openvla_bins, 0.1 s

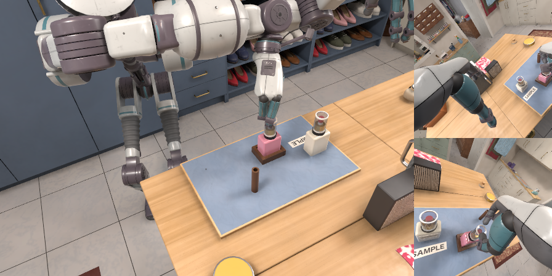R 167 -54 852, 8 72 69, -24 68 -69, 13, tips 22 34 138, 25 81 139, 9 55 85. L 425 -282 767, 8 71 70, -13 -69 71, 119, tips 21 14 152, 30 -130 154, 6 -130 154. Camera 1606, -8 -71 -70

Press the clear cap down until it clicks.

123 118 117 128 128 128 88 128 125 128 128 129 128 128 128 129 128 128 128 128 128 128 255 128 128 128 128 128 128 128 128 128
